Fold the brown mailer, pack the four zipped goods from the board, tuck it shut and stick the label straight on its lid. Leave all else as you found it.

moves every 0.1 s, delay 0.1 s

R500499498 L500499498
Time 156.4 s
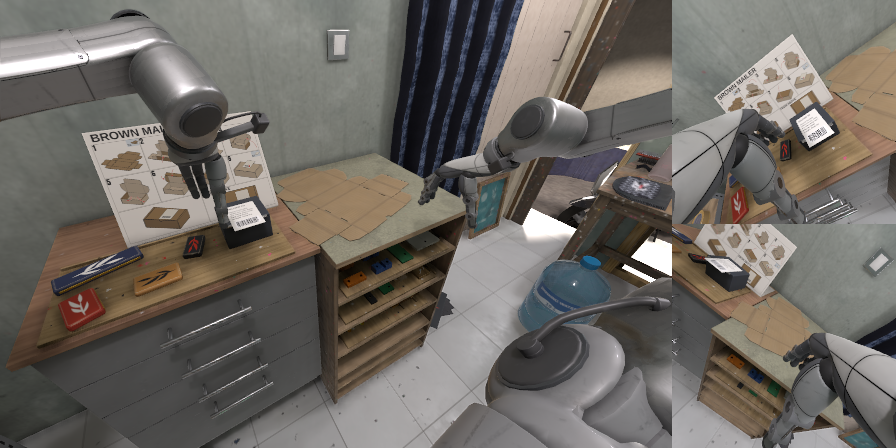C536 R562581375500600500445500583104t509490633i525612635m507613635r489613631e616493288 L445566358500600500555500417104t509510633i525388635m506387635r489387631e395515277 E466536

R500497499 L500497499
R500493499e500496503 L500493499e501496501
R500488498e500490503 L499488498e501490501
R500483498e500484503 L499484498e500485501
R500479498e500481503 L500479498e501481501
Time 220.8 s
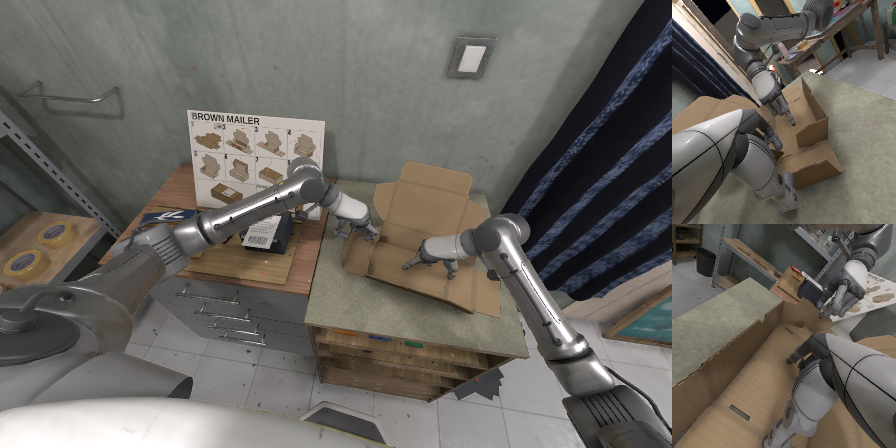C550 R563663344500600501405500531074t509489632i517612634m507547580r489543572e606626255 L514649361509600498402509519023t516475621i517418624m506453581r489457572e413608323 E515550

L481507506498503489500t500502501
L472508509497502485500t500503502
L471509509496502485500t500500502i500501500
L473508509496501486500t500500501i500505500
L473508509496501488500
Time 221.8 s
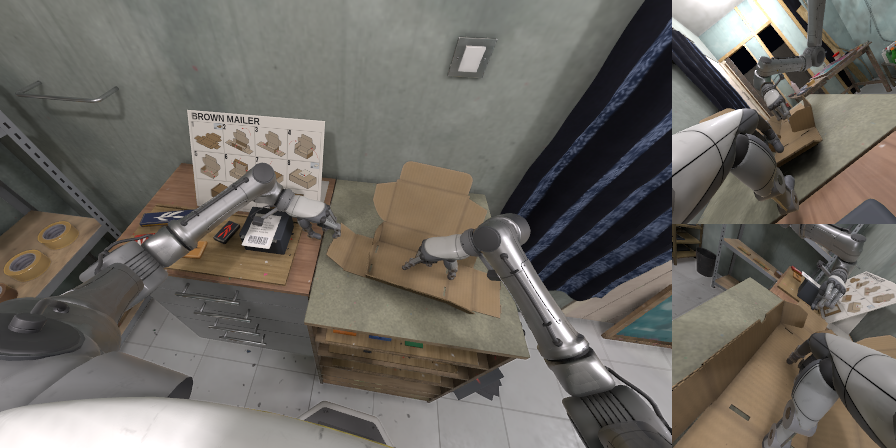C550 R564663344500600501405500531074t509489632i516612634m507547580r489543572e606626255 L494655368542590488414544525018t516474622i517426623m507453580r489456571e403612313 E515550

Lt500493498i501508498
Lt501482495i503518493m500500497r500500497
Lt500498500i500501500m500500501r500500501
Lt500495499i501503499m500500499r500500499
Lt498509503i498490505m500500502r500500502
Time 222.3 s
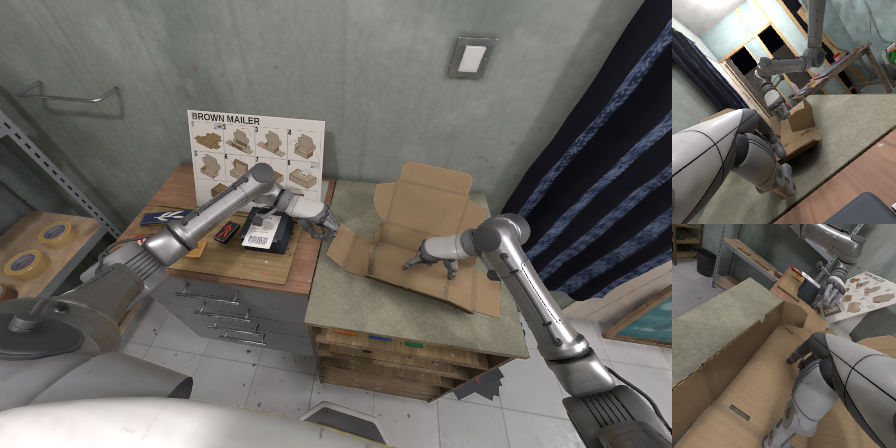C550 R563663344500600501405500531074t509489632i516612634m507547580r489543572e606626255 L494655368542590488414544525001t518462619i519438619m507453578r489456569e403612313 E515550

Lt499507501i499493502m500500501
hold
hold
hold
hold
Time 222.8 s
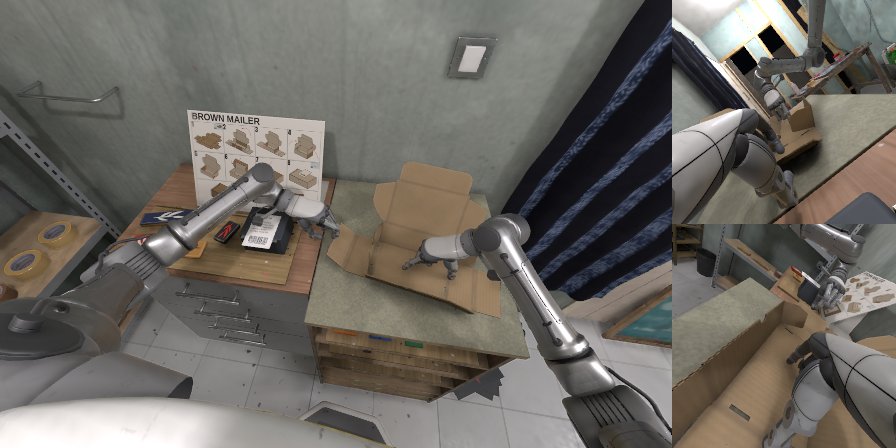C550 R563663344500600501405500531074t509489632i516612634m507547580r489543572e606626255 L494655368542590488414544525017t516473622i518426623m507453580r489456571e403612313 E515550

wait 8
L507499497500500499500i500501500
L514500494499500498500t500498500i500502500
L515504493t500495499i500505498m500500498r500500498
L513507494500500499500t500498500i500502500m500500501r500500501
L510507496500500499500t500496501i500504501m500500501r500500501
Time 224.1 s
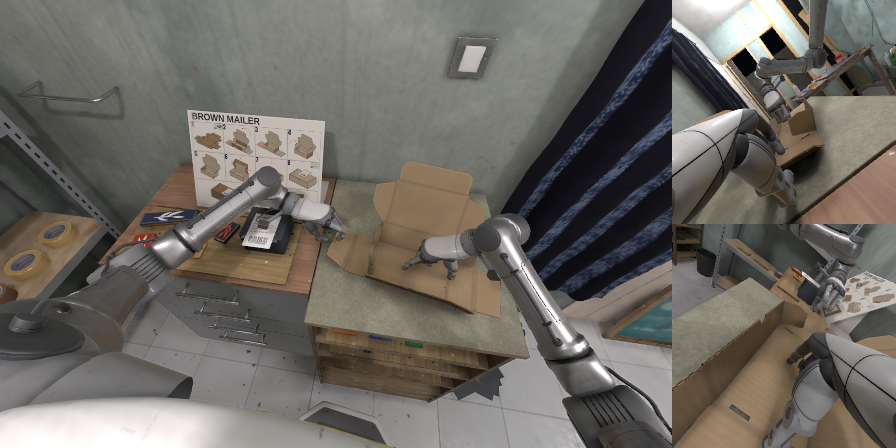C550 R563663344500600501405500531074t509489632i516612634m507547580r489543572e606626255 L499656365544589487414546524012t516470621i518429623m507453579r489456570e405613313 E515550

L508506498t500497501
L505503499t501496500i501505500
Ri503486503 Lt501495500i501506500
L501499499t501495500i501506500
Lt501496500i501505500
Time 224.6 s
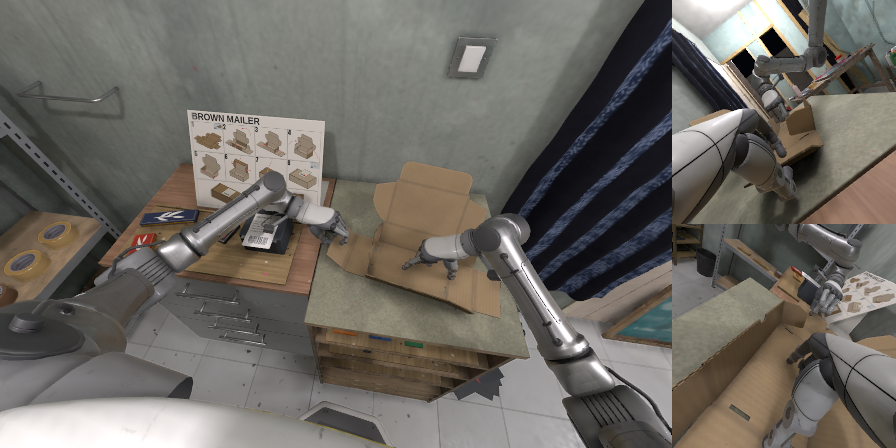C550 R563663344500600501405500531074t509489632i516612634m507547580r489543572e606626255 L502658365545589487415547524004t517465622i519435624m507453580r489456572e407615312 E515550

Ri503486504 L501499500t501495500i501506500
Lt501495500i500506500
L502499500t500500501i500505500
Lt500499500i500502499
Lt501495498i501504497m500500498r500500498
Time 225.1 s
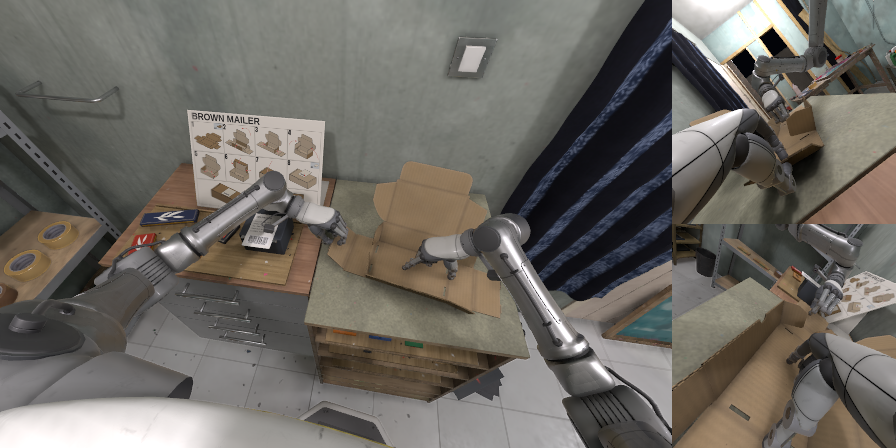C550 R564663344500600501405500531074t509489632i517612634m507547580r489543572e606626255 L502658364545588487415547524000t518461623i519442625m507453580r489456572e407615312 E515550

Lt501490496i501507495m500500496r500500497
Lt501490496i501508495r500500497
Lt501490496i502509495m500500497r500500497
Lt501491497m500500497r500500497
L503494499501500504500t501491497m500500497r500500497
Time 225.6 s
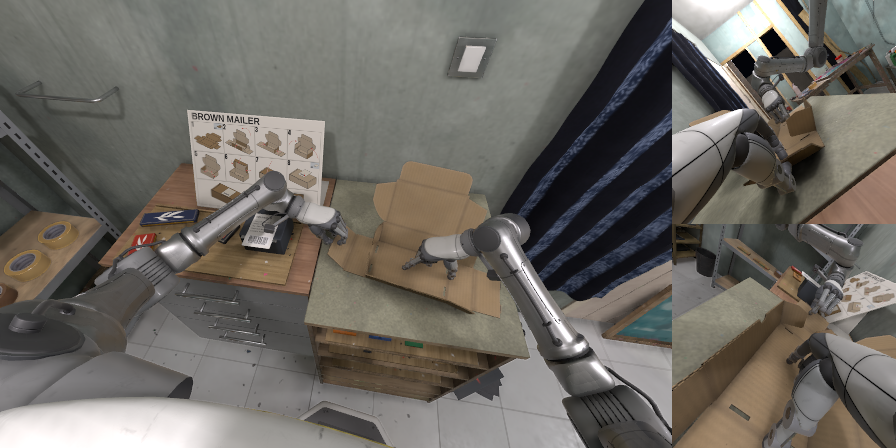C550 R563663344500600501405500531074t509489632i517612634m507547580r489543572e606626255 L502657364545588487415547524000t518459622i520442623m507453576r489456568e407615312 E515550

L506487497503500509500t501491497m500500497r500500497
L510482495504500512500t501492497m500500497r500499497
Ri502486503 L514479494503500513500
L519477493503499514500t501492497m500500497r500499497
L522477492504499515500
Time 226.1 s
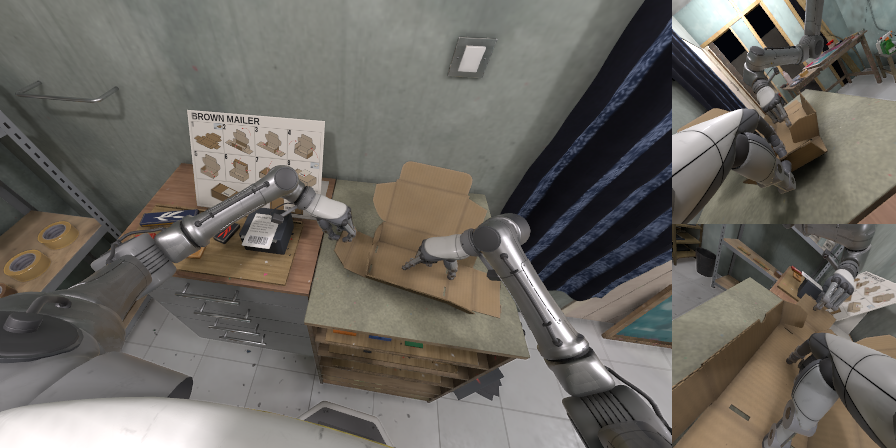C550 R563663344500600501405500531074t509489632i517612634m507547580r489543572e606626255 L507650363528596492408529526000t518457622i521443623m507453572r489455563e406610317 E515550

L525479491504499515500t501492497m500499497r500499498
L527480490504499515500
L529484489504499515500
L530488489504500513500t501492497m500499499r500499499
L530492489503500511500
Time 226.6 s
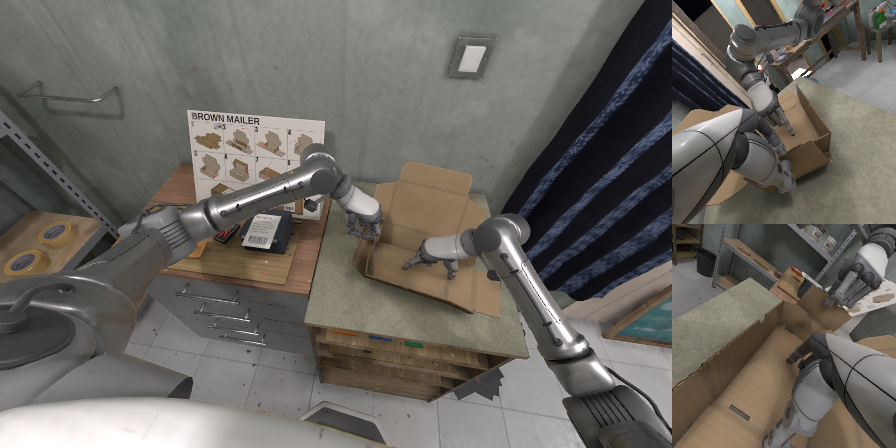C550 R563663343500600501405500531074t509489632i517612634m507547580r489543572e606626255 L521640357499600501403499525000t518457621i520442624m507452568r489454561e420601330 E515550

L529496489502500509500
L528499489502500508500
L526502490502500506500t501493498i501509496
L511502495500500501500t500497499i500504498
L490500503499500496500t500499500i500500499
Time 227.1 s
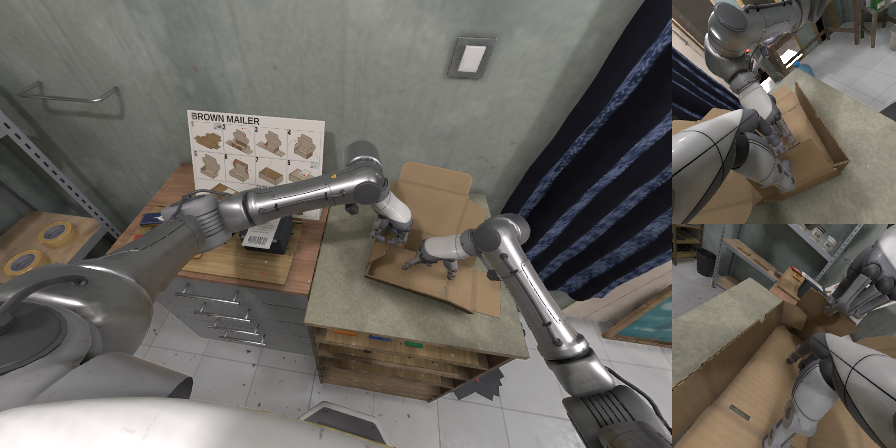C550 R563663343500600501405500531074t509489632i517612634m507547580r489543572e605626255 L532640353486599504404486525000t518457622i520441625m507451568r489454560e433600335 E515550

L475499508498499492500t500501500i500500499
L472500510498498491500i500500499
L473500510498498491500t500502500i500499500
L475499510497499492500t500502500i500498500
L483499507498499494500t499506500i500494500m500501502r500501502
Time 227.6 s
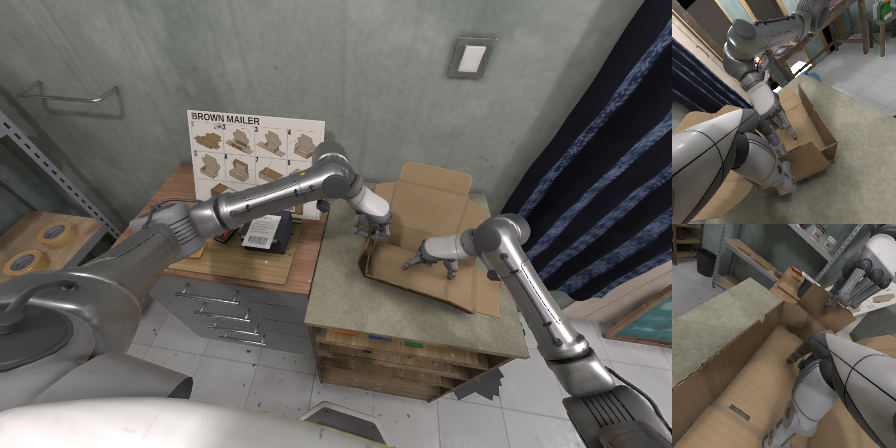C550 R563663343500600501405500531074t509489632i517612634m507547580r489543572e606626255 L521639357500600501403500523000t518459622i520440624m507451568r489454560e421602330 E515550

L493500503t499509500i499491499m500501506r500502505
Li498492499r500501506
Lt499505501m500500507r500501506
Lm500500506r500501506
Lt499502501i499498502
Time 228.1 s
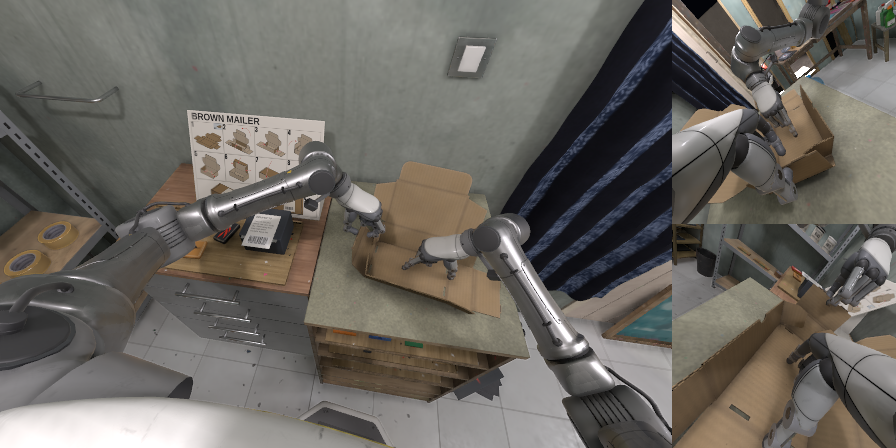C550 R563663344500600501405500531074t509489632i517612634m507547580r489543572e606626255 L518639358504600499402504522011t517468622i518430623m507452575r489455567e415602328 E515550

Lt498507506i498491508m500500503
L500500500t496520511i498476512
Ri502486503 Lt494533511i498465509m500500502
Lt494534505i500469503r500500501
Ri501486503 Li501482498
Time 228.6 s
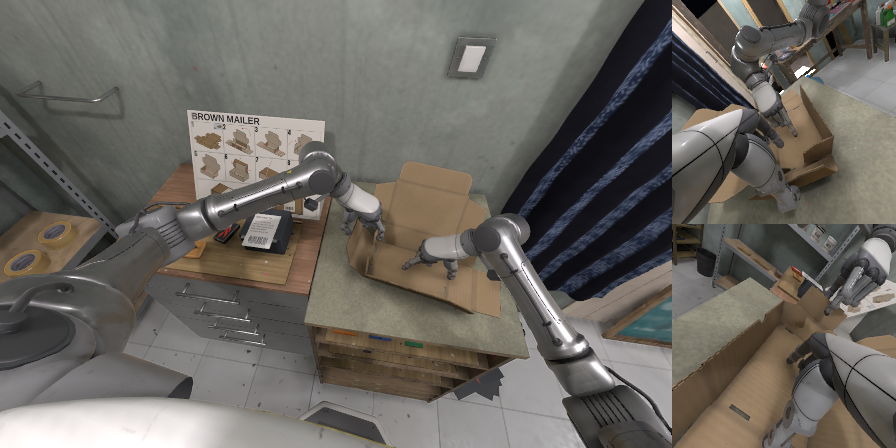C550 R563663344500600501405500531074t509489632i517612634m507547580r489543572e606626255 L518639358504600500402504522052t511494635i515399636m507453580r489456571e415602328 E515550

hold
hold
hold
R501505496 L502493500t501496501i500507502
R502496496 L504486499t501492501i500511502
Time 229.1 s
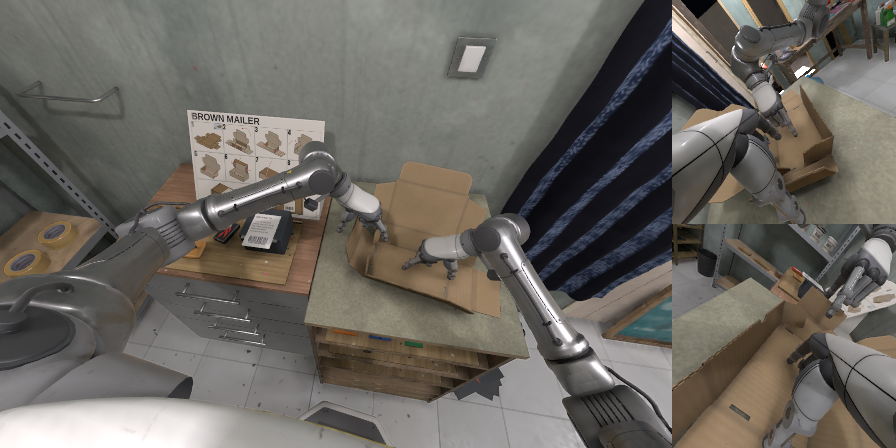C550 R563663343500600501405500531074t509489632i516612634m507547580r489543572e606626255 L518639358503600499402503522073t509510633i517388634m507453580r489456571e415602328 E515550

R503484494499502499500 L510484497500501501500t502490500i500514501
R506475489500504499500t500499501i501492502 L516486494500503501500t502490500i500510500
R511475475501510501500t500497500i500508499e507504476 L525490492501504502500t502491500i500503500
R518480463501515503500t499497500i499512498e507510456 L531495491501505503500t501496500i500502500
R521484457502518503500i499512497e506511447 L534496491501506503500t500499500
